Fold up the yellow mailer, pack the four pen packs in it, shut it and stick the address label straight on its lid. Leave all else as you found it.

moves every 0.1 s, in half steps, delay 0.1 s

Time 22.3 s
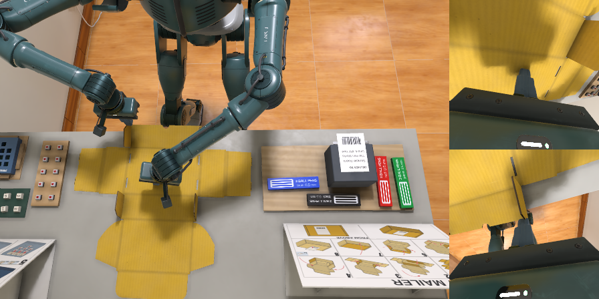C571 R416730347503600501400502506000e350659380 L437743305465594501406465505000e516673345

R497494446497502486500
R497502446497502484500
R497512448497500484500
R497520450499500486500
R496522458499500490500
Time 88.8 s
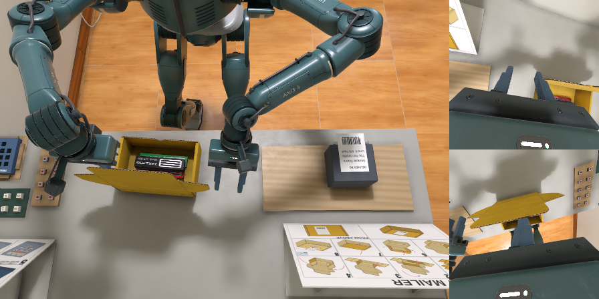C571 R429672297500600500400500509000e396638361 L494700290486581444401490510039e564647361

R503516548 L500500500500500500466
R503524562
R503532560e443494521
R503540554
R502548546
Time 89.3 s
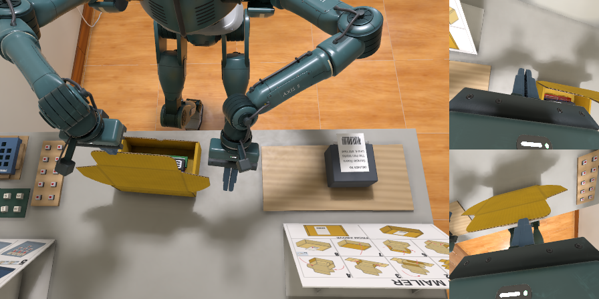C571 R430674308500600498400501509000e383635366 L494700290486581443401490510000e564647361

R502560536
R500566530
R501564522
R499560512
R498556500
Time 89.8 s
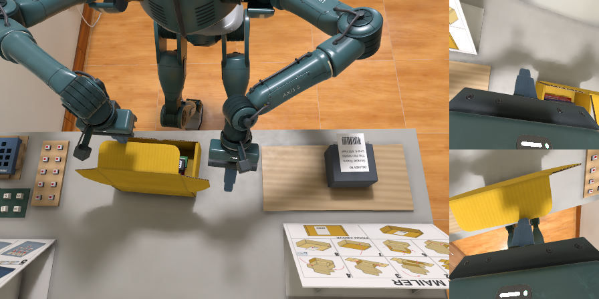C571 R431688318500600499400500509000e374640368 L494700290486581444401490510000e564647361

R498552492
R497546484
R497538482
R497524486
R498506494
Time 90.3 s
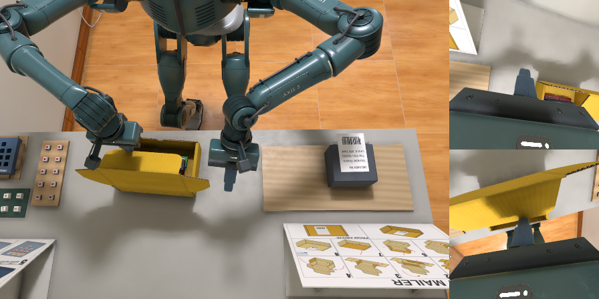C571 R430699315500600500400500509000e374645365 L494700290486581444401490510000e564647361

R500472504e504480506
R500440508
R498416494
R493410476498500500500
R462432466484500499500
